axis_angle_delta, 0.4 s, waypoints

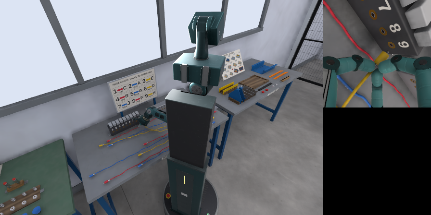R 174 529 49, 38 54 -75, 92 -20 33, 6, tips 0 -13 136, 10 6 134, -9 5 137. Base. Camera -661 -160 1030, 69 39 -62, 43 -90 -8

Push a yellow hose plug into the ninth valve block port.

position: 0.3 0.4 -0.3; rotation: 0.39 -0.12 0.91 0.2; gripper: 0.0; thumb: 0.0 0.5 -0.2; index: -0.1 -0.1 0.0; middle: 0.6 -0.3 -0.4
base: 0.1 0.0 0.0
